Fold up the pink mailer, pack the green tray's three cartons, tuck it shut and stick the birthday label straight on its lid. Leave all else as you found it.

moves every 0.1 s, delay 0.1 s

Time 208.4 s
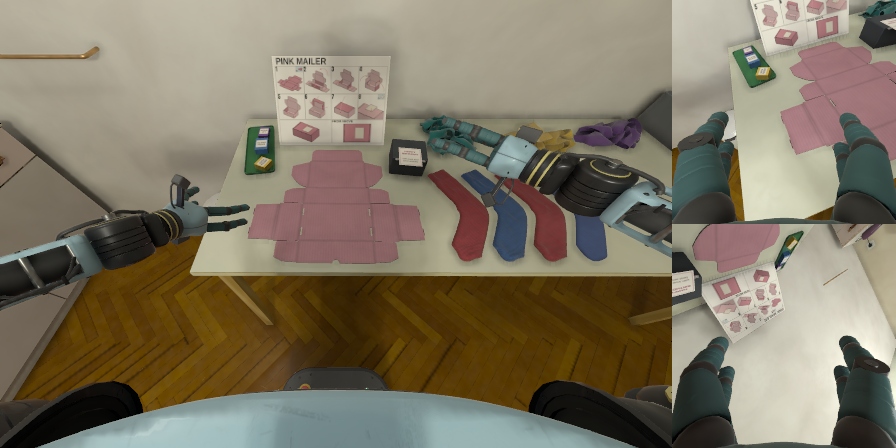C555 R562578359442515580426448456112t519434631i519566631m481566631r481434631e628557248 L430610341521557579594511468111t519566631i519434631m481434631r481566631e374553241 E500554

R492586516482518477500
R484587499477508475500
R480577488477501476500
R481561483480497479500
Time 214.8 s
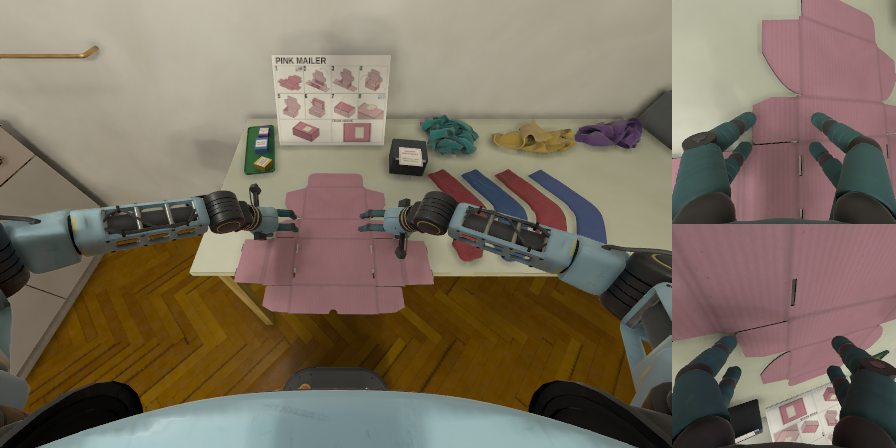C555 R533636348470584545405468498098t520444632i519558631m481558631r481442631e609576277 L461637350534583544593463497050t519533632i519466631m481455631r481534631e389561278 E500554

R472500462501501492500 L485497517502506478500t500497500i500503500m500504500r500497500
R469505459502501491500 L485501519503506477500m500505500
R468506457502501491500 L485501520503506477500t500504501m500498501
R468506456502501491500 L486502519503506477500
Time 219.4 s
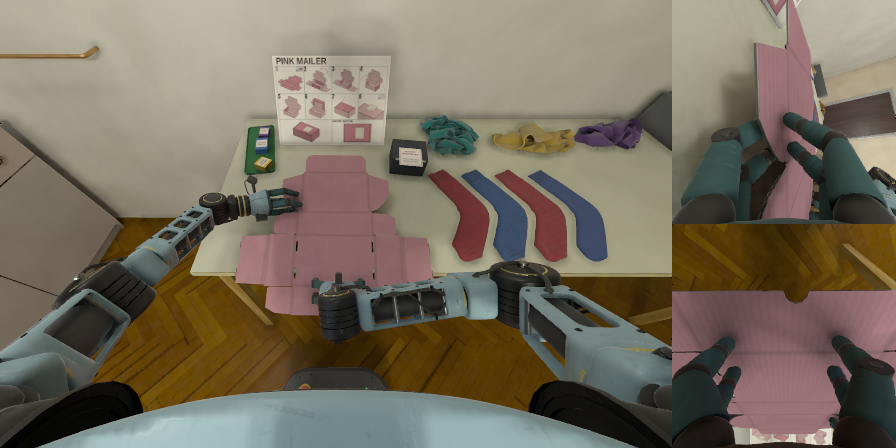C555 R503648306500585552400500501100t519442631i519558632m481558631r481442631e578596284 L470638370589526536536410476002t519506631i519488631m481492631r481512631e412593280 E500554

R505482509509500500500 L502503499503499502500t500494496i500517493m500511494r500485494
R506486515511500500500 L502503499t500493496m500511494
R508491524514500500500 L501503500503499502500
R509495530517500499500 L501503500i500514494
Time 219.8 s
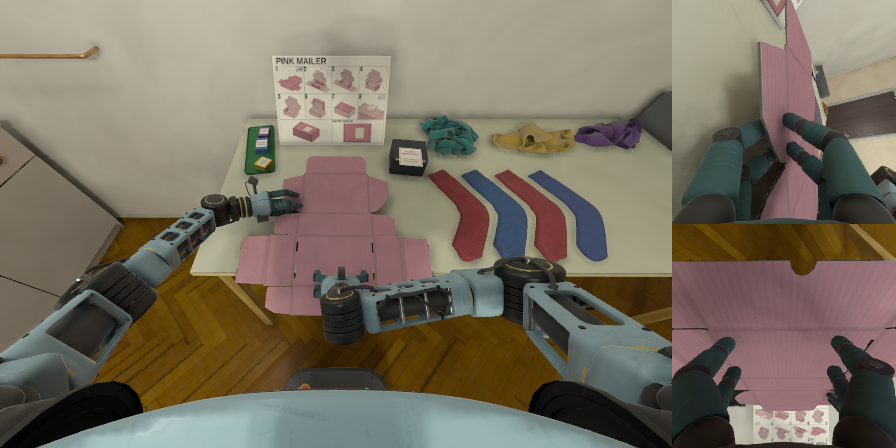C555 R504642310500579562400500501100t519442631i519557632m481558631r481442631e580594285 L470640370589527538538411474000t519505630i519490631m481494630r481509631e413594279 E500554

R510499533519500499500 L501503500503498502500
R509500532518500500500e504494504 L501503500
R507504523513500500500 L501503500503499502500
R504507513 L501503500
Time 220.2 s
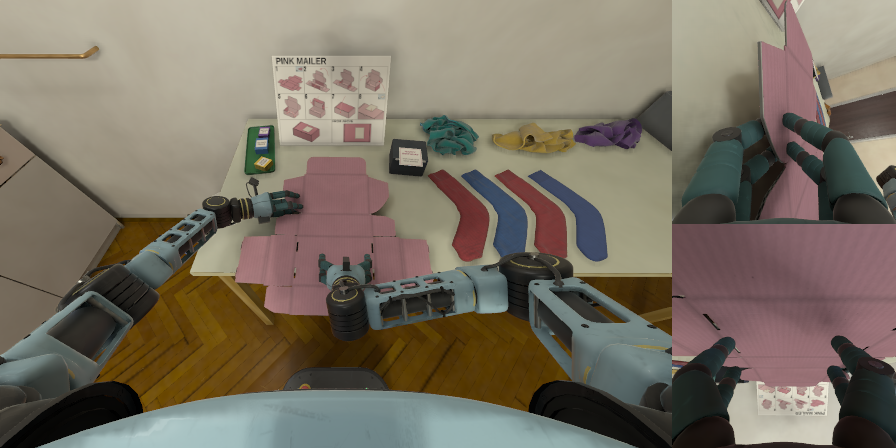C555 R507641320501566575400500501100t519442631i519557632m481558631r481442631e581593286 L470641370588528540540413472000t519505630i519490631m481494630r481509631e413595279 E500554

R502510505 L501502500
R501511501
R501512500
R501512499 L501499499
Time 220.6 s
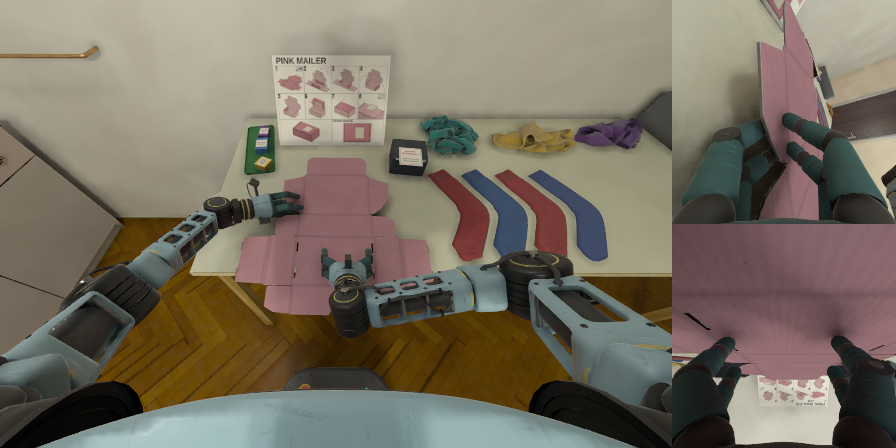C555 R508644324501561579400500501099t519442631i519557631m481558631r481442631e581593286 L470642371587528540541414471000t519505630i519490631m481494630r481509631e414595279 E500554

R501511499i500501499
Rt500501501
Rt501501501i500502500
hold
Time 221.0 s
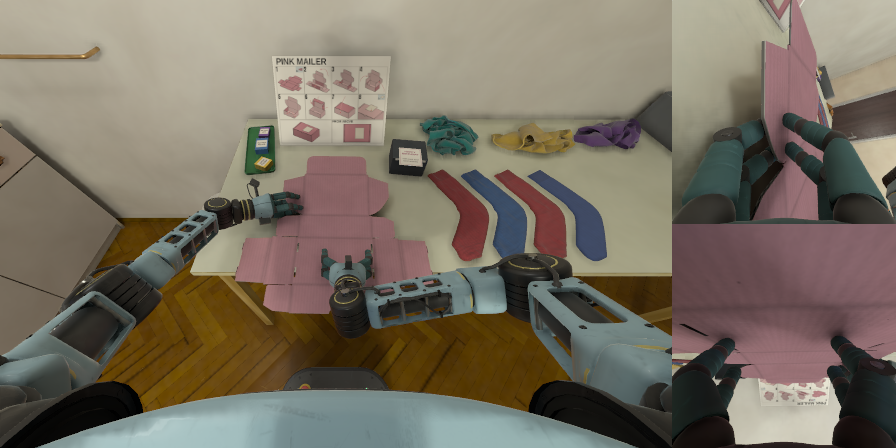C555 R508645325501561579400499502099t517441630i519557631m481558631r481442631e581593286 L470642371587528541541414471000t519505630i519490631m481493631r481508630e414595280 E500554

Rt502502501
Rt503502501i500503500
Lt500497499i500507497m500506497r500494498
Lt500500501i500499500m500501500r500501500
Rt503502501i500503500 Lt500502500i500498500m500498500r500502500
Ri500504499 Lt500504500i500496500m500496500r500504500
Lt500513500i500491499m500490499r500511500
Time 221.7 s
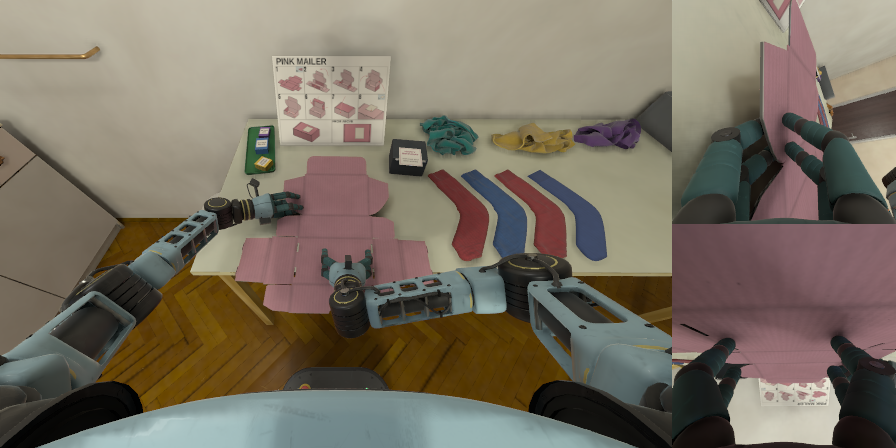C555 R508645325501561579400499502099t518441631i519557631m481558631r481442631e581593286 L470642371587528541541414471002t519506630i519487632m481490631r481509630e414595280 E500554

Rt504502500 Lt500517501i500486499m500484499r500514501
Li500486498m500484498
Li500489498m500485498
Lt500503500m500487499
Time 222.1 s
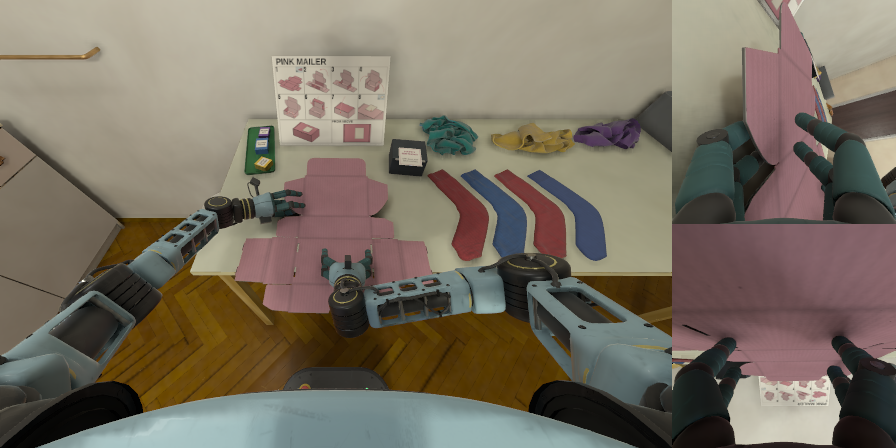C555 R508645325501561579400500502099t518442631i519558631m481558631r481442631e581593287 L471641372587528541541414471030t519521631i519475631m481480631r481520631e413595280 E500554

Ri500503500 Li500501500m500489499r500502500
L497500498504502500500i500504501
L497491494511506501500i500506501
L498482490517510502500i500506501m500492500e488497494
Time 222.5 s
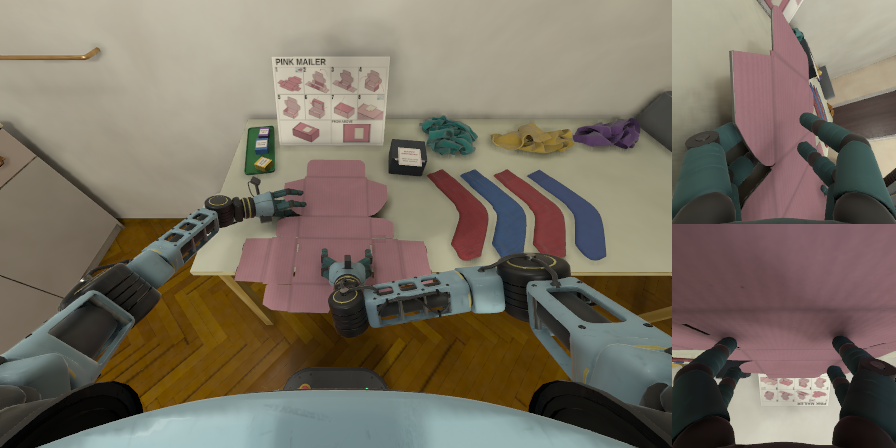C555 R507645325501561580400500502099t518443631i519558631m481558631r481442631e581593287 L471640372587528540542415469038t519524631i519470631m481474630r481524631e412595280 E500554

L500474488520512502500i500507500m500496500
L502473485521511503500i500508500m500505501
L503476482522508504500i500509499m500507501
L503480480523506504500i500509499m500507501
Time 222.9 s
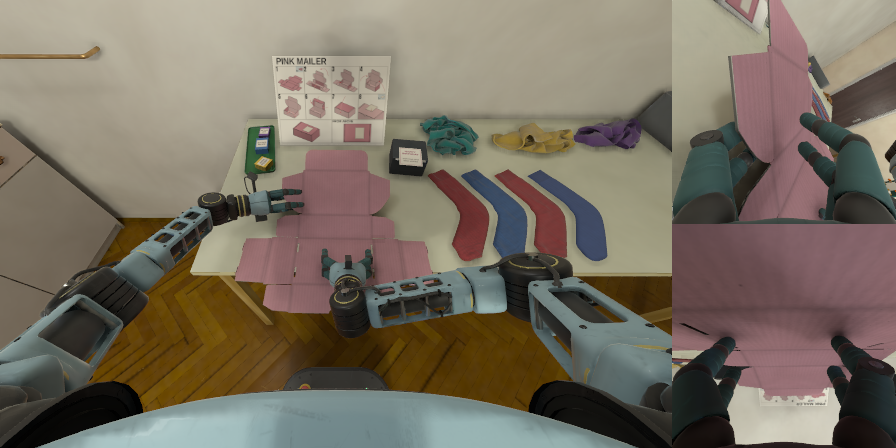C555 R508645325501561579400500501099t519442631i519557632m481558631r481442631e581593286 L471633368590523536540424449037t519524631i519470632m481469630r481524631e409594277 E500554

Rt504502501 L502481478523506504500i500509499
L502484477523505504500i500508498m500504500
Ri500505499 L502486477523505503500i500508498
L501489476523505503500m500504500
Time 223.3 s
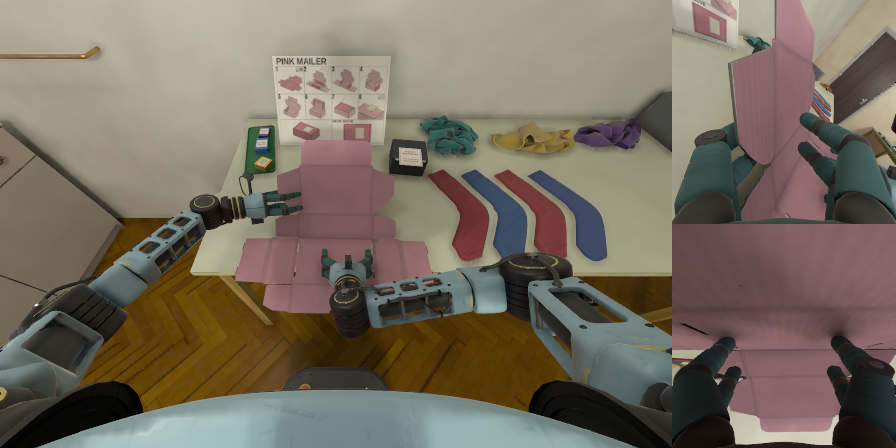C555 R508645325501561579400500501099t519441631i519557632m481558631r481442631e581593286 L472626360592518536540446426032t519524631i519475631m481474631r481524631e402595268 E500554

Rt503502501 L501491476523505502500
Ri500505498 L500493476524505502500i500504499
L500495476524505501500i500503499e496507480
L500497476524505501500i500502499m500503499
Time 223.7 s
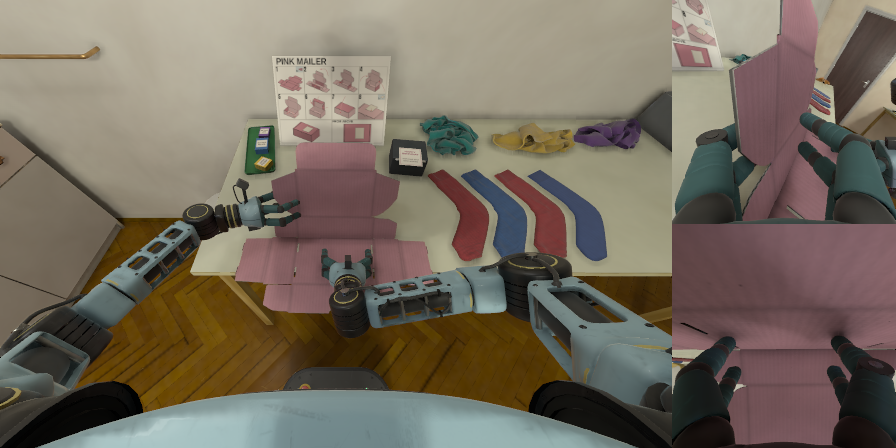C555 R508645325501561579400500501099t519442631i519557631m481558631r481442631e581593286 L472623353593513535537466414030t519524631i519478631m481476631r481524631e400597262 E500554

Ri500506498 L500499476523505500500
Ri500506499 L500501476523505499500i500501500
L500502476523505499500
L500503476523505499500i500499500
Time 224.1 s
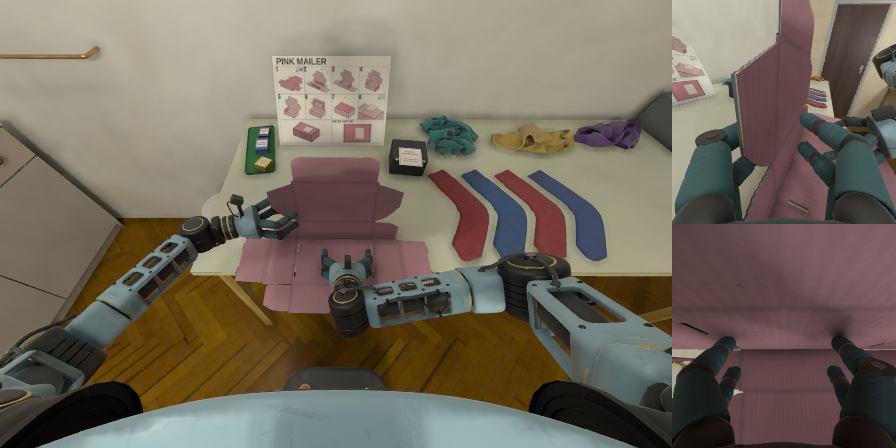C555 R508645325502561579400501502099t519442632i519557631m481558631r481442631e581593286 L471622344595503532532495405030t519524631i519478630m481476631r481524631e400601254 E500554

L499505477523505500500
Rt502502500i500506499 L499507478523505500500i500499500
L499509478524505500500
L499511478524504500500i500499500m500502499
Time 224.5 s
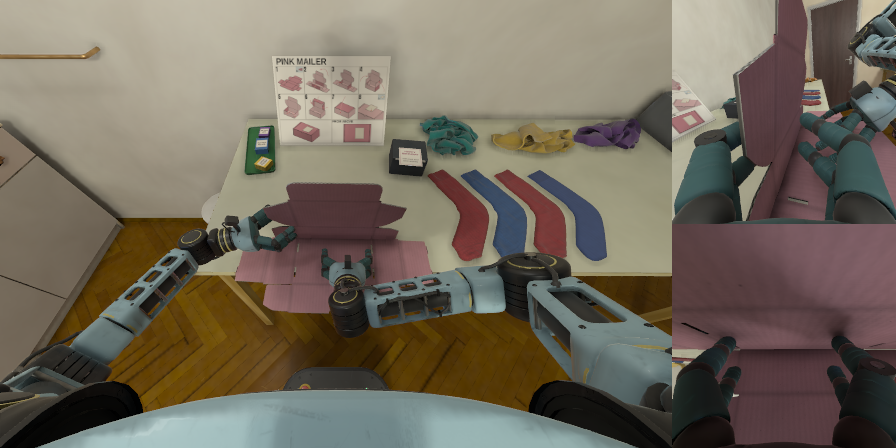C555 R508645325501561579400500501099t519442632i519558631m481558631r481442631e581593287 L471624337596495527527518405031t519524631i519476631m481476631r481524631e402604251 E500554

L499512479523504500500e507506492
L499513480523503500500e507505494
L499514481523502500500
Rt503501500 L500516482524501500500
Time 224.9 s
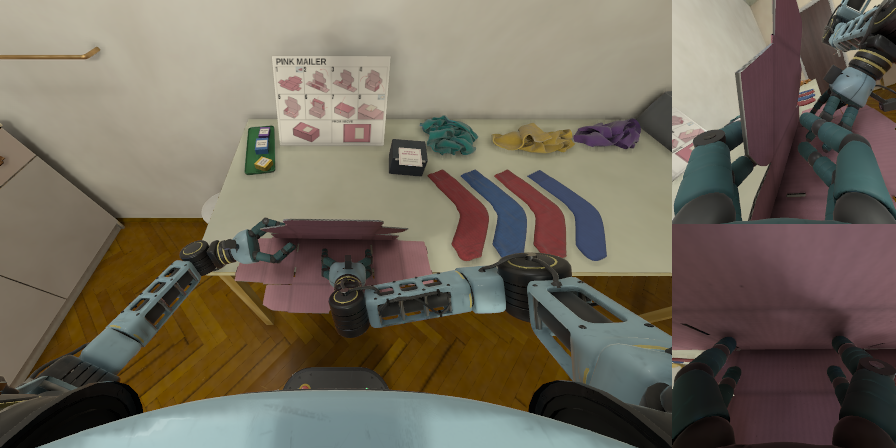C555 R508645325501561579400500502099t518442631i519558631m481558631r481442631e581593287 L470627329597489520523544413032t519524631i519475631m481475631r481524631e404606248 E500554

L500517482524500500500m500504500
L500514485519500500500
L500509491512500500500
Lm500504499
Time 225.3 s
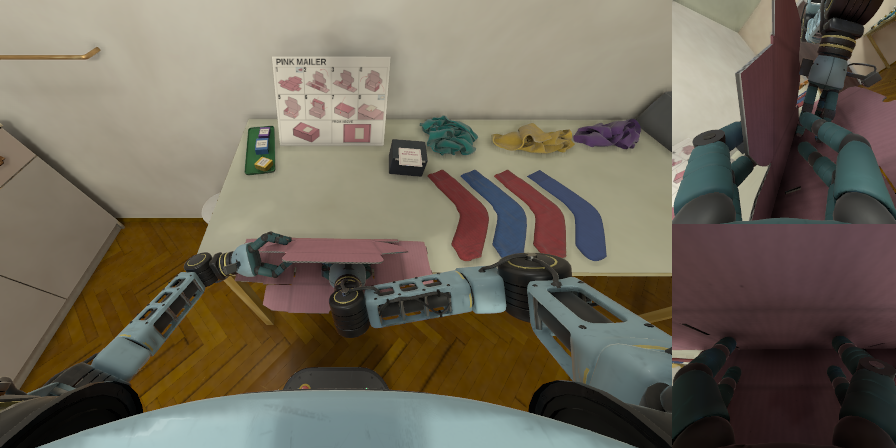C555 R508645325501561579400500501099t519442631i519558631m481558631r481442631e581593286 L470633323597484516523566428032t519524631i519475631m481475631r481524631e408609246 E500554

Li500501500
hold
L500500500
hold
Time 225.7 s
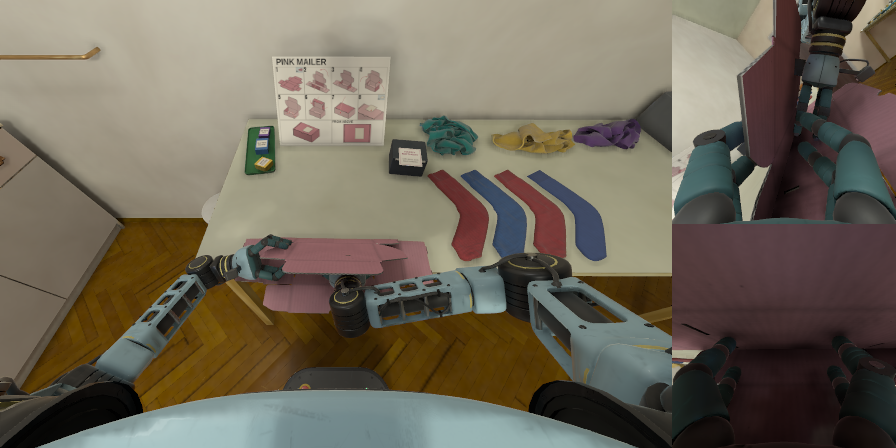C555 R508645325501561579400500501099t519442631i519558631m481558631r481442631e581593286 L470633322597483515523569431032t519524631i519476631m481476631r481524631e409610246 E500554

hold
hold
hold
Ri500506498
Rt503501501
Lm500502499
hold
hold
Rt503501500
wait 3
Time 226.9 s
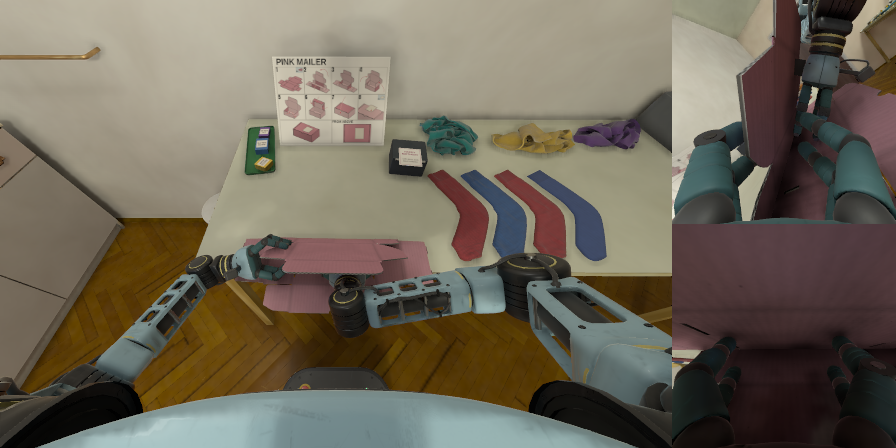C555 R508645325501561579400500502099t519442631i519558631m481558631r481442631e581593286 L470633322597483515523569431032t519524631i519476631m481476631r481524631e409610246 E500554

hold
Lm500502500
Rt503500500
Ri500507499
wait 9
Rt503500501
Ri500507498
hold
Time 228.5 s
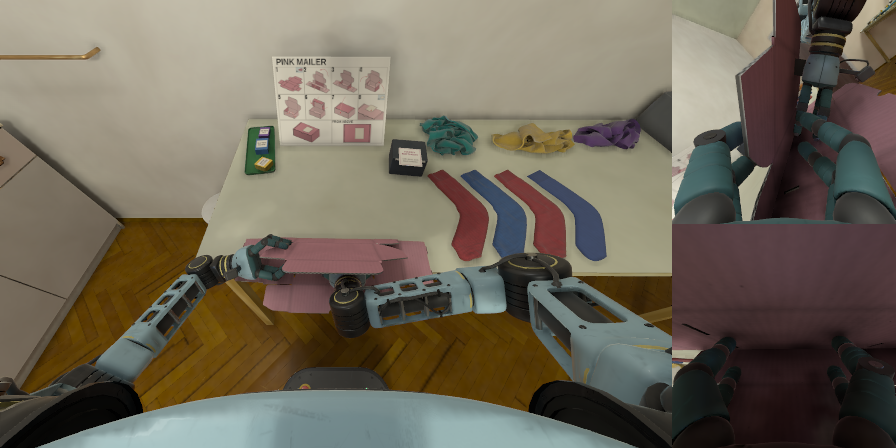C555 R508645325501561579400500501099t519442631i519558632m481558631r481442631e581593287 L470633322597483515523569431032t519524631i519476631m481476631r481524631e409609246 E500554

hold
Rt503500500
hold
Rt503500499
Ri500508497
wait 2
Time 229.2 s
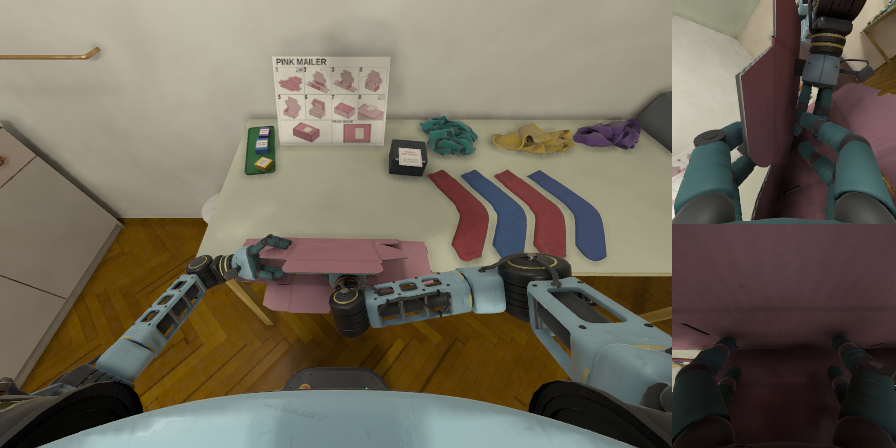C555 R508645325501561579400500501100t519442631i519558631m481558631r481442631e581593286 L470633322597483515523569431032t519524631i519476631m481476631r481524631e409610246 E500554

hold
Lm500503499
L500501501
L500502501
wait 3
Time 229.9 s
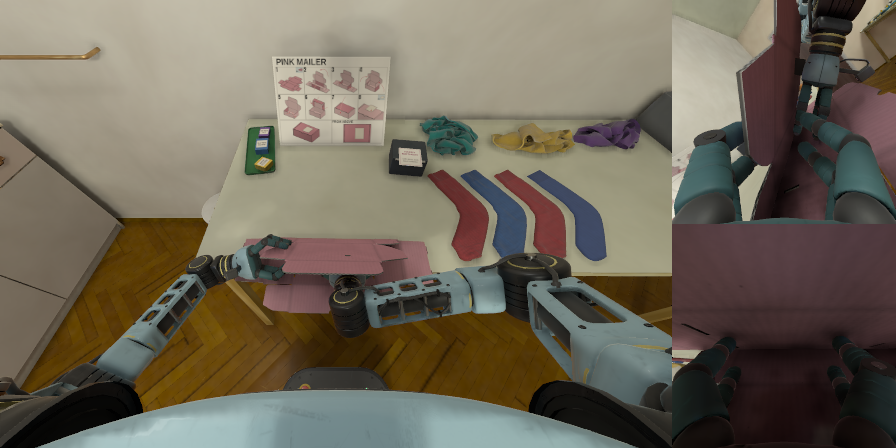C555 R508645325501561579400500502100t519442631i519558631m481558631r481442631e581593287 L470634322597483515523569431032t519524631i519476631m481476631r481524631e409610246 E500554

Ri500507498 L501495507492500500500m500502500
Rt503499501i500507499 L501491513484499500500
L501487517479499500500
R500509499498499500500 L501487518477498500500
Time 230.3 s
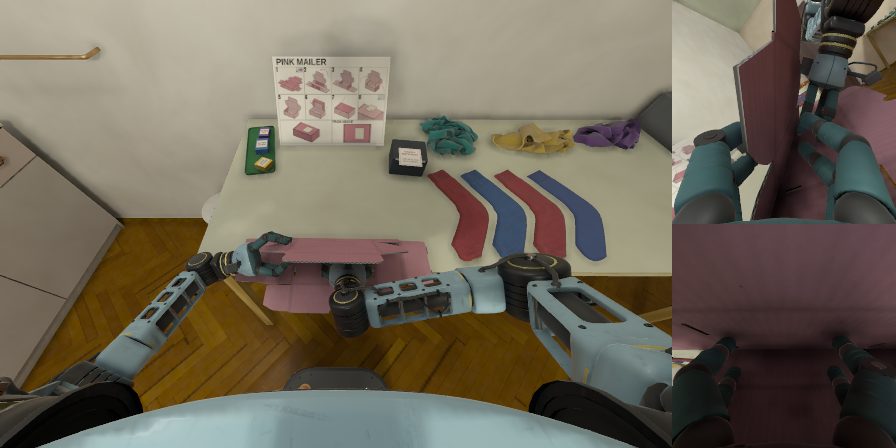C555 R508645325501561579400500502099t519442631i519558631m481558631r481442631e581593287 L470631326597486518523559422032t519524631i519476631m481476631r481524631e408609247 E500554

R501509501492499500500 L501486518477498500500
R501510503485500500500i500508498 L501486519477498500500e488491507
R501511505479500500500 L501486519477499500500e488490510
R501511505477500500500t504500499 L501488520477499499500e489490511
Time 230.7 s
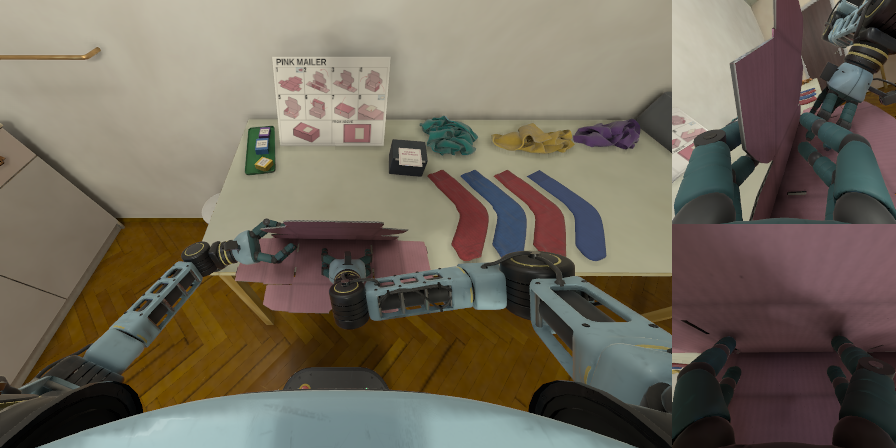C555 R508645326501571571400500502100t518442632i519558631m481558631r481442631e582592288 L471627332597491523524536410032t519524631i519476631m481477631r481524631e404606250 E500554

R501512505477500500500i500508498 L501491521477498499500m500501500
R500512505478500500500 L501494522477497500500
R500512505478501501500 L501496522477497501500
R500512504478501501500i500505499 L501497523477497501500
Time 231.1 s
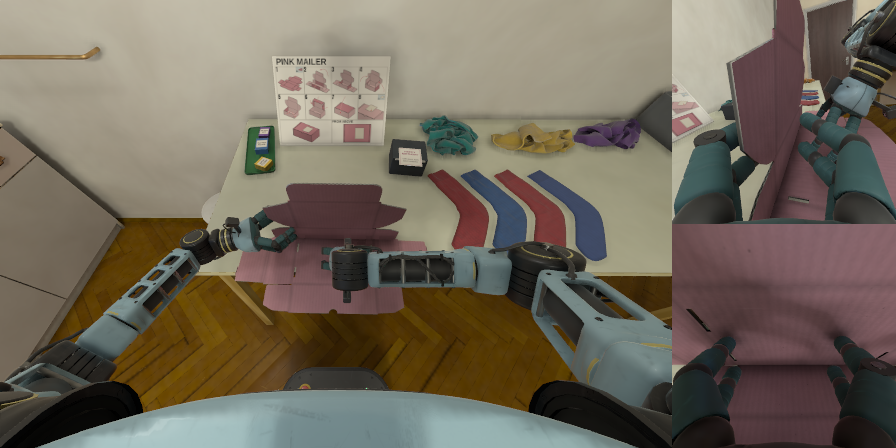C555 R507646328501587550400501501104t519441631i519561630m481558631r481442631e582589290 L471624339596497527527510404032t519524631i519476631m481477631r481524631e402603254 E500554

R501512504478501501500t503500500 L501498523477497501500m500500499
R501512504478501501500i500501500 L502498523477497500500m500499500
R502512503478501501500t503502501i500499501 L502498523477497501500
R501512503478502501500t502502501i500497501 L500498522477497501500t500495500i500504500m500504500r500494500
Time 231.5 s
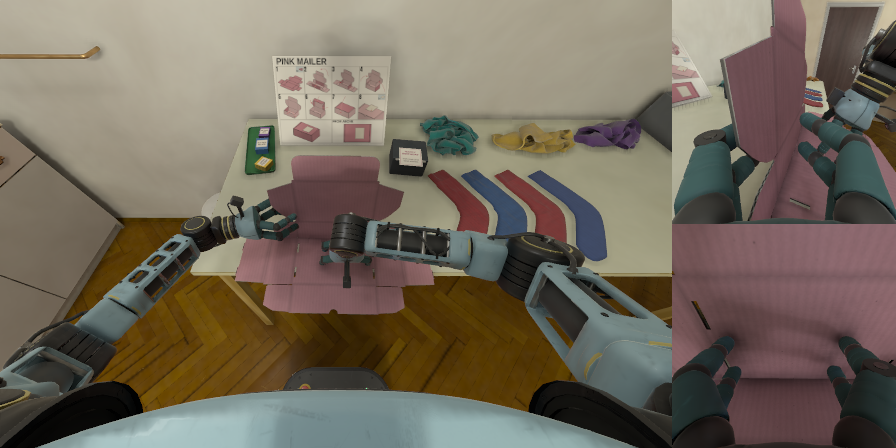C555 R508647329501596528400501501108t519441630i519564629m481558631r481442631e580587291 L471624346596504529529487405032t519524631i519476631m481477631r481524631e401601258 E500554

R502512503479502501500i500496501 L491499520479497501500
R501511503479502502500i500494502 L480499518482497500500t500495500i500504500m500505500
R502510503479502502500i500493502 L464500514487496500500t500499500i500501500m500501500r500499499
R501508503480501502500t501503501i500492502 L454502511491497501500t500494498i500508498m500509497r500491497e489486506
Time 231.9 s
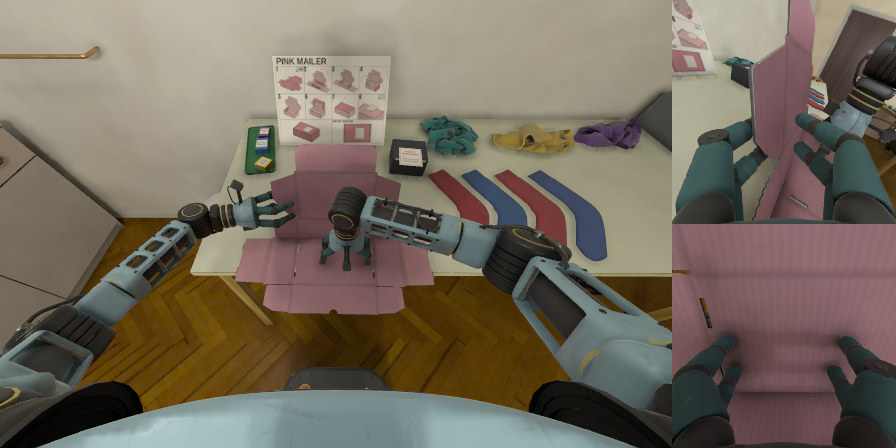C555 R508648329501600502400501501107t520440630i519564630m481558631r481442631e576586293 L467623353595512530532465412023t519519631i519479631m481481631r481519631e401597264 E500554

R501508502485501500500i500493502 L456506509496500504500t500495500i500504500m500504500r500495500
Rt498501501i500498501m500500501r500500501 L466510509501505508500m500504500
Rt498499500 L480514509506510511500t500497501i500502501m500502501r500498501
L489517509508513514500t500496501i500503501m500503501r500496501
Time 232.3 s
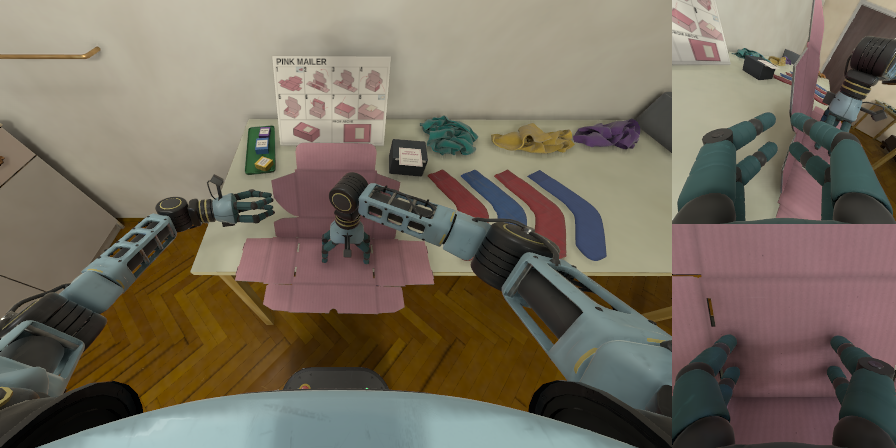C555 R508648331500599488400500501098t520443632i519557632m481557630r481441630e571585296 L453626357594518528533463413014t519514631i519484630m481485630r481514631e399593268 E500554

Ri500501499m500501501 L493518508509513516500t500495500m500504500r500495500
Rr500501501 L494518508510512517500t500495500i500504500m500504500r500495500
Rm500501501r500502501 L494518508511510519500t500494500i500505500m500505500r500495500
L495518508512509520500t500495500i500505500r500495500
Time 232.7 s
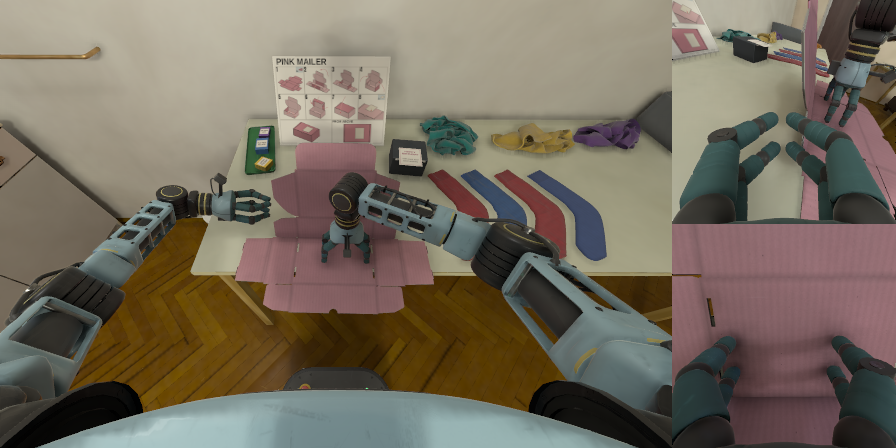C555 R507648331500599488400500501100t519442631i519558631m481557631r481441631e571585296 L450633359593534516524481405004t519508631i519488631m481490631r481508631e404589278 E500554

L495518508512508521500t500496500i500505500m500504500r500496500
Rr500502502 L495518508512508521500i500505500m500504500r500497500
L496518508512509521500i500505500m500504500
L501517506511510519500t500492496i500512495m500511495r500488494
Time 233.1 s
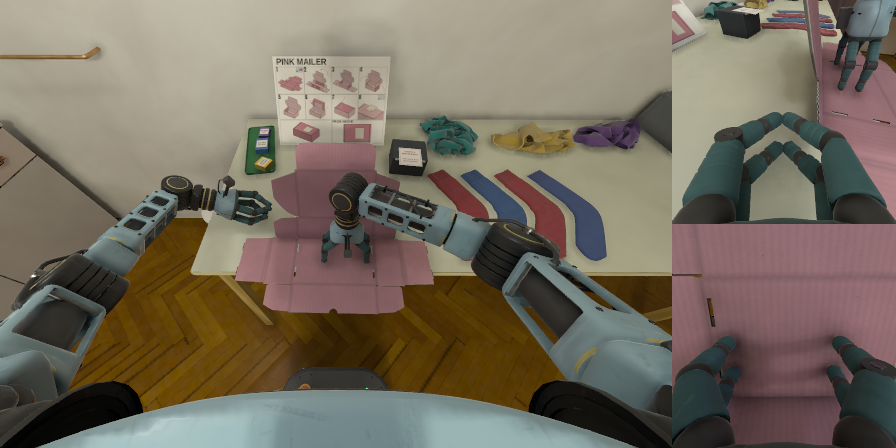C555 R507648331500599489400500501100t519442631i519558631m481557631r481441631e571585296 L448638361585551514518498402000t519505632i519491632m481492631r481506632e405587281 E500554

R502511499m500502501 L518515501506510512500t500487493i500518490m500518490r500481489
Rr500503501 L534512496501508504500t500494497i500507496m500507496r500491496
Rm500502500 L532508495t500497499i500504498m500504498r500495498
L519504497499503499500t500498499i500504498m500503498
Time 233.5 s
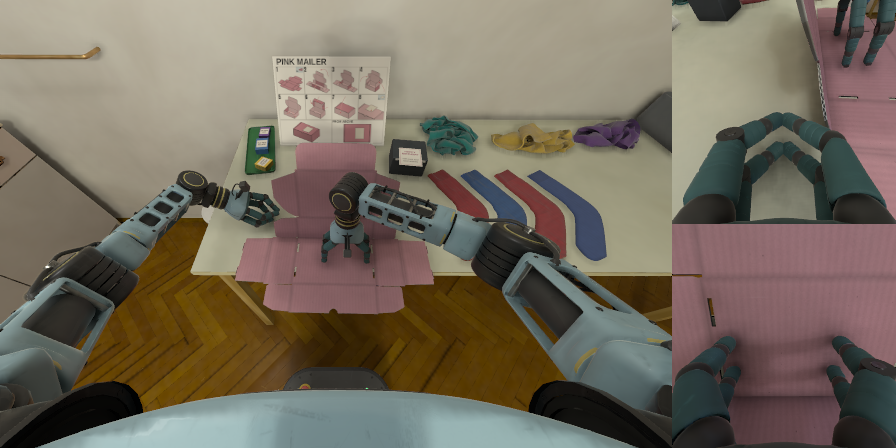C555 R507647331500599489400500501100t519442631i519558631m481558632r481442631e571585296 L455644361579560508506506400000t519504631i519492631m481493631r481505631e409587284 E500554

Li500504498
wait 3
Rm500502500
L501501501t500498499i500504498r500496498
hold
Lm500504498
hold
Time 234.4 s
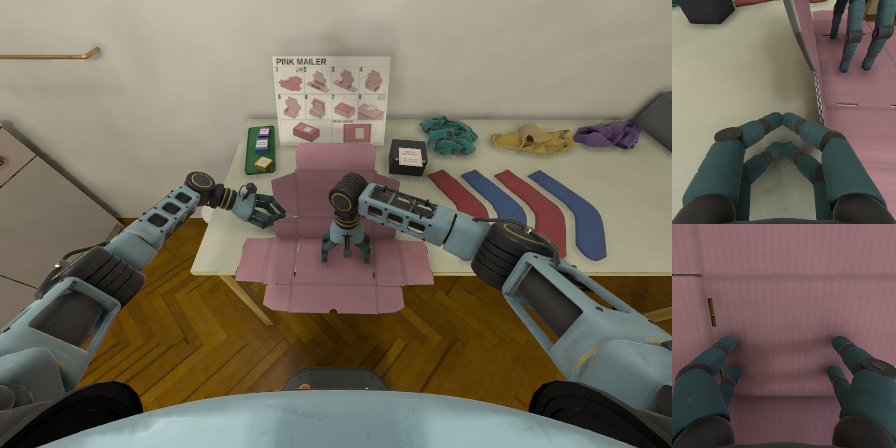C555 R507648331500599489400500501100t519442631i519558631m481558631r481442631e571585296 L457644360580560507505506400000t519505631i519492631m481492631r481505631e410588284 E500554

hold
L499501488498502498500
L498500475496504497500r500496498e483501486
L498499465495503496500
L501497462496499497500
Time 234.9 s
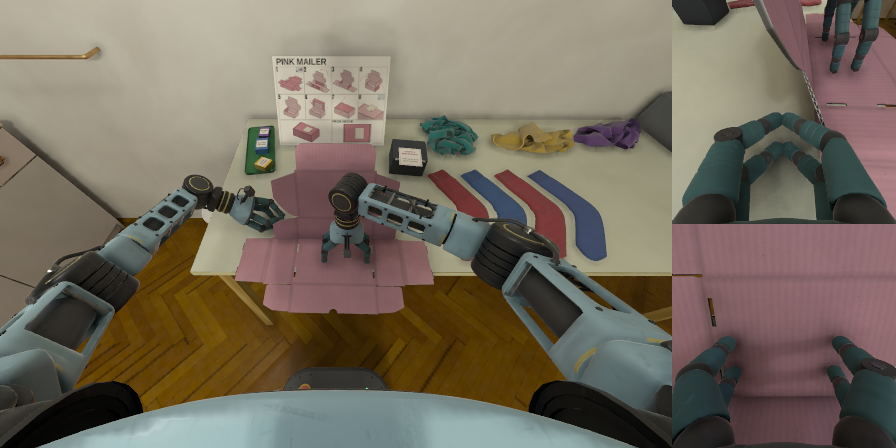C555 R507648331500599489400500501100t519442631i519558631m481558631r481442631e571585295 L456644354581558503502502400000t519504631i519492631m481492631r481505631e405588280 E500554

Rr500503501 L507494464497492499500
Rr500503500 L513491467498486503500i500503498
L519490471498482507500t500499499
L524491476498481509500m500503498
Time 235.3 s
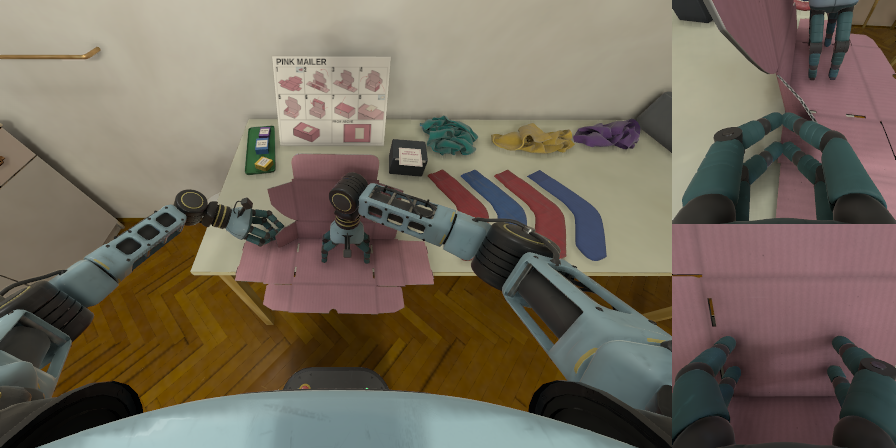C555 R508648331500599489400500501100t519442631i519558631m481558631r481442631e571585296 L459642344580560510513500401000t519504631i519491631m481492630r481505631e396588270 E500554

L528492482497482510500t500499499
Rm500501500 L531494488497483510500r500497498
Rr500503502 L534496496496486510500
L534499502496490508500m500504499
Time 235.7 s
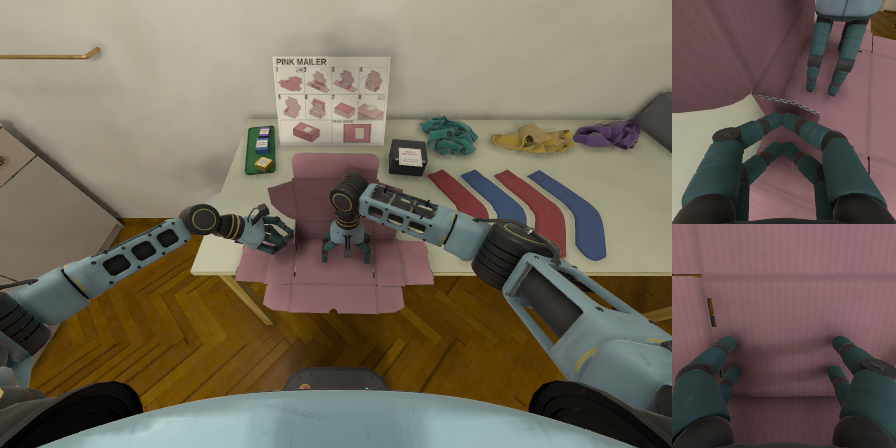C555 R508648331499599489400500501100t519442631i519558631m481558631r481442630e571586296 L469640338566571525536500407000t518504630i519491630m481492630r481505630e389583265 E500554

L525499505498494506500
L514500504499497503500e506500510
hold
hold
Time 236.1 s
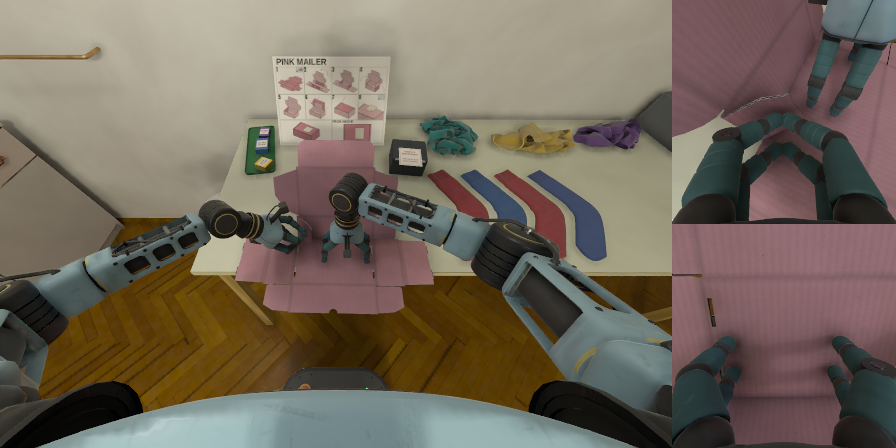C555 R507648331500599489400500501100t519442631i519558631m481558631r481442631e571585296 L475640339561574527541500409000t518505630i519491630m481492630r481505630e391583269 E500554

L500501501
Rr500504502
hold
hold
hold
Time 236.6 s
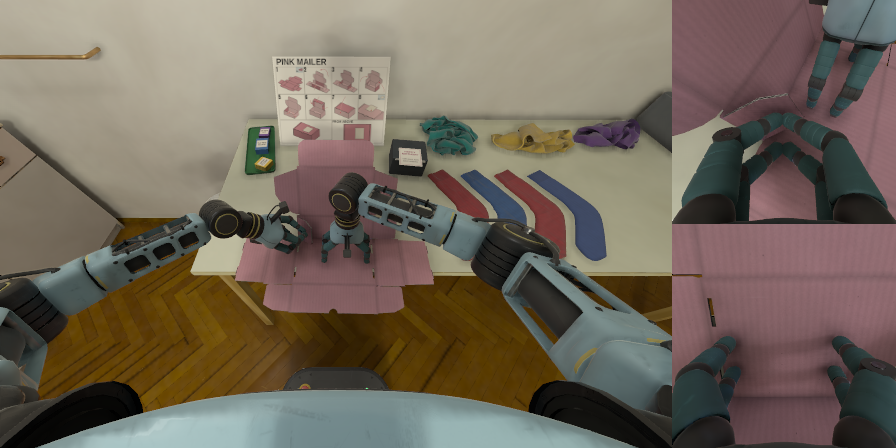C555 R507648331500599489400500501100t519442631i519558631m481558631r481442631e571585296 L475640339561574527541500409000t518505630i519492630m481492630r481505630e391583269 E500554

hold
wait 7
L498501500500501499500
L484500496501505495500
L467499492503509491500
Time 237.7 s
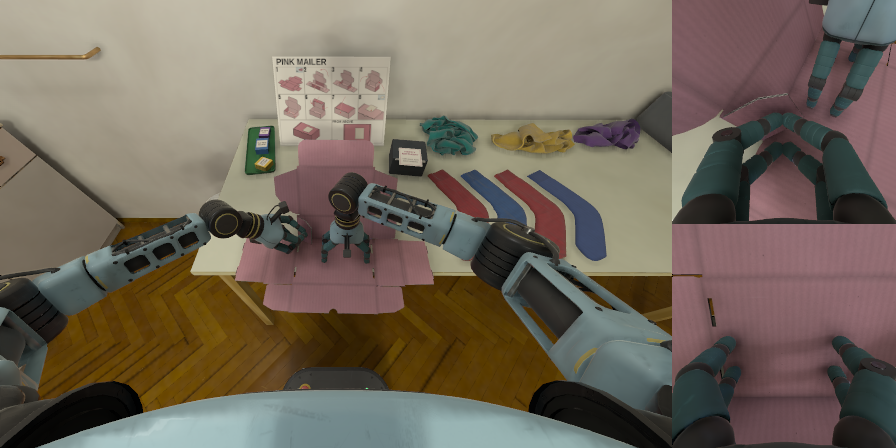C555 R507648331500599489400500501100t519442631i519558631m481558631r481442631e571585296 L474640339562574527540500408000t518505630i519492630m481492630r481505630e390583268 E500554

L458500494504514488500
L457501497504515488500
L462502489504506490500i500504499
Rm500501501 L466503474503494492500
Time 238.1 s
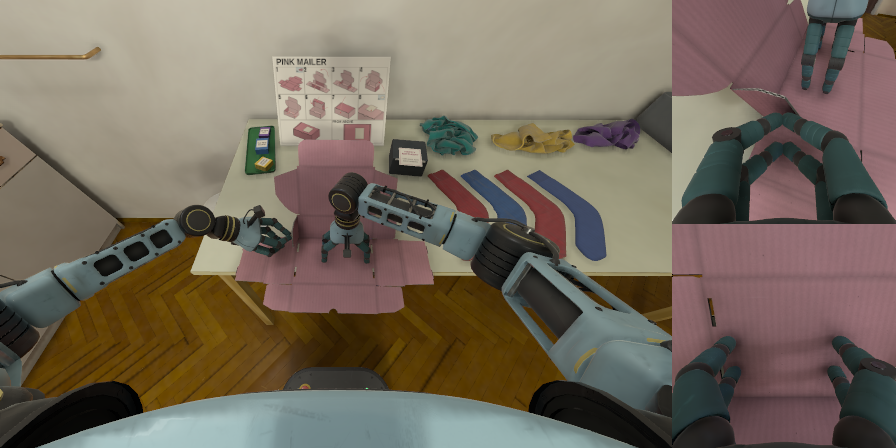C555 R508648331500599489400500501100t519442631i519558631m481558631r481442631e571585296 L461639336574564520526499403000t518505630i519492630m481492630r481505630e386581261 E500554

L470503459502484495500
L475503451502481495500
L487503448503482494500
L498505448504486492500
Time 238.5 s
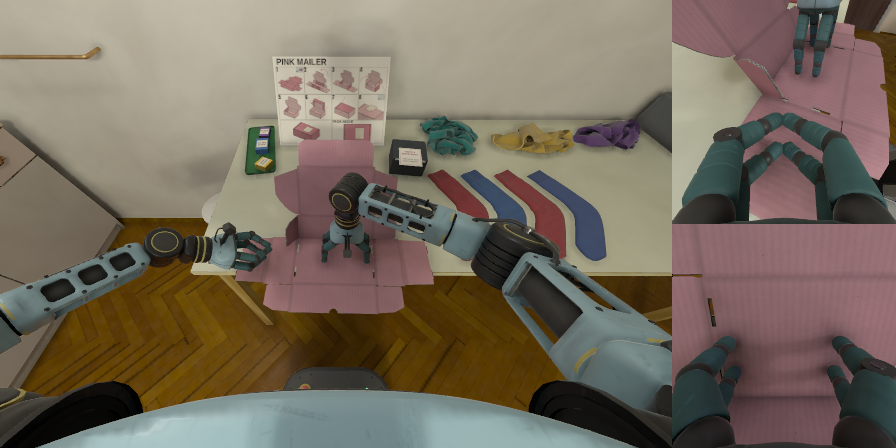C554 R508648331500599489400500501100t519442631i519558631m481558631r481442631e571585296 L451640323574558534542500409000t518505630i519492630m481492630r481505630e377569245 E500554

Rr500505501 L508507453504490493500
L514508459503493493500
L517507464503495493500
L520506460504495492500e511525448
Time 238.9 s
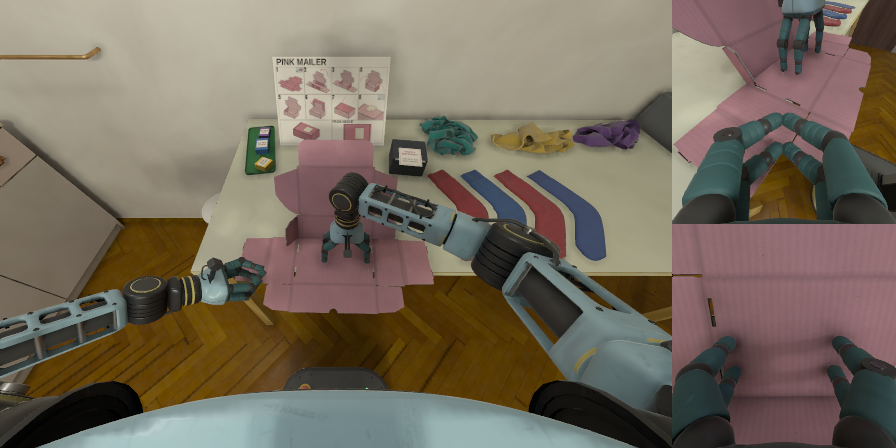C554 R508648331500599489400500501100t519442631i519558631m481558631r481442631e571585296 L453641309574551545552501414000t518505630i519492630m481492630r481505630e375566238 E500554

L522507453506494491500e522533429
Rm500500499 L524512451506493491500e535537419
L525519454505492492500e547537420
L528529463504492494500
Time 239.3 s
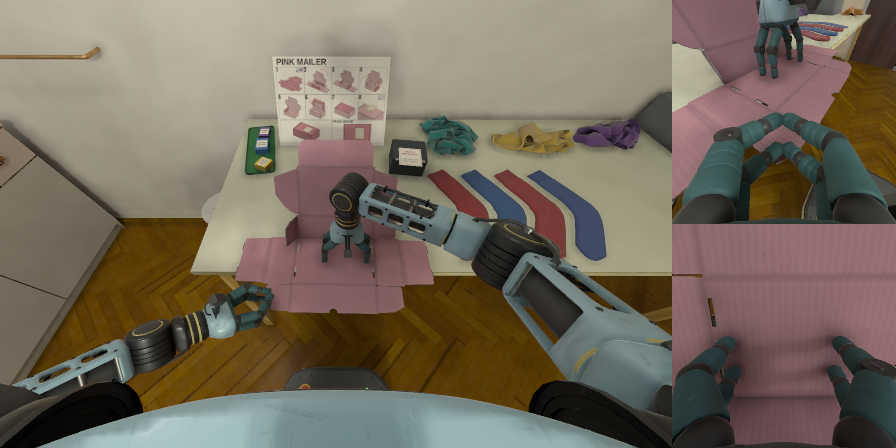C554 R508648331500599489400500501100t519442631i519558631m481558631r481442631e571585296 L461644293575539554558500419000t518505630i519492630m481492630r481505630e386579211 E500554

L530540474502491497500
Rm500500501 L532545486500491499500
Rr500505502 L533544497499492500500m500503499
L534533513499494500500
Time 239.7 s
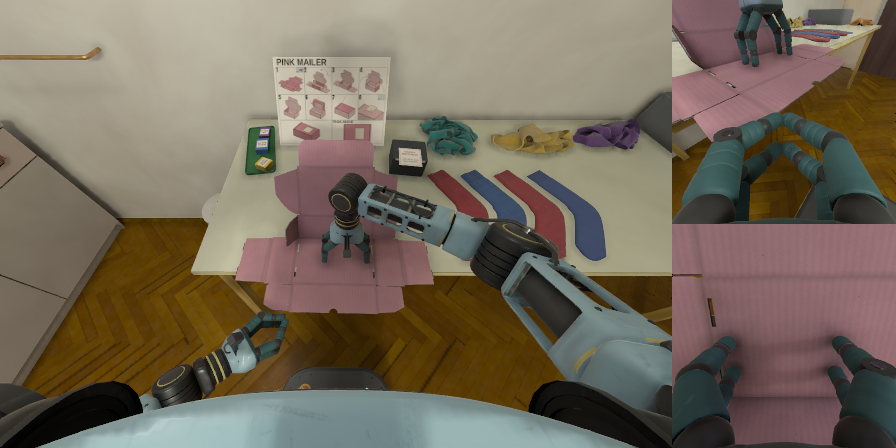C554 R508648331500599489400500501100t519442631i519558631m481559630r481442631e571585296 L471657284570534563567500425000t518505630i519492630m481492630r481505630e404592198 E500554

L535520530
Rm500499501 L527509532
L516503522
Rm500499502 L505501509
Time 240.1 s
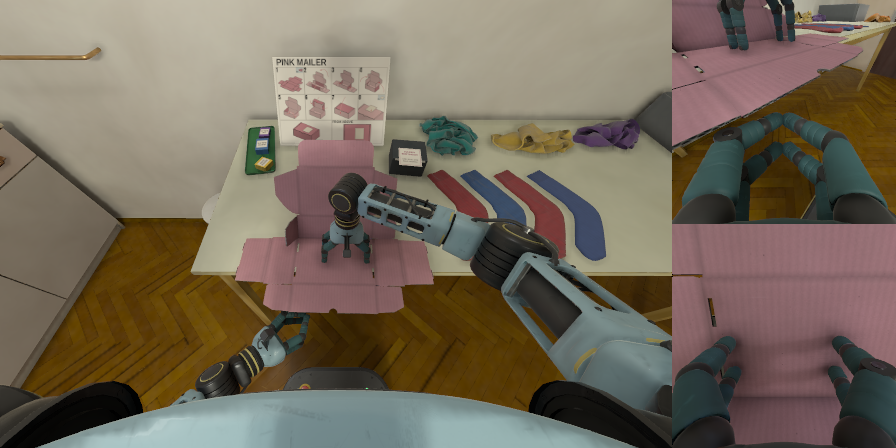C555 R507648331500599489400500501100t519442631i519558631m481559631r481442631e571585296 L481664292567534566570500428000t518505630i519492630m481492630r481505630e410602204 E500554

hold
hold
hold
Rm500498501 Le504501497
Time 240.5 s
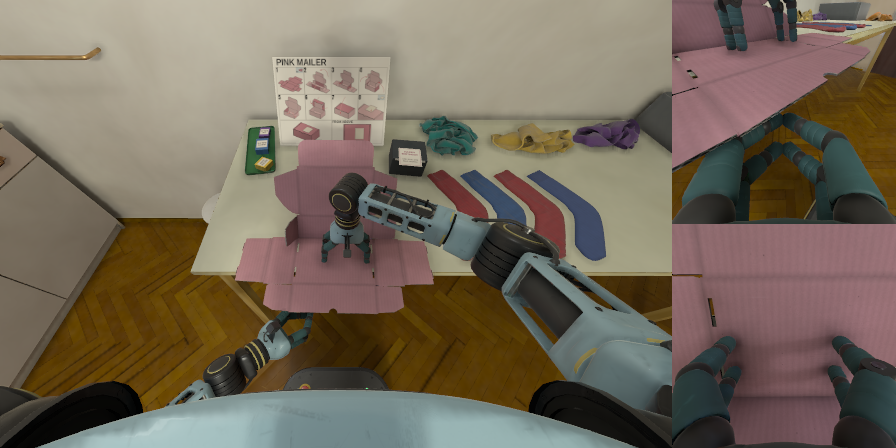C554 R507648331500599489400500501100t519442631i519558631m481559631r481442631e571585296 L482664293568534565570500428000t518505630i519492630m481492630r481505630e410602205 E500554

Rr500504502 Le512502491
Le520503486
Le526503484
L500499501e527502483
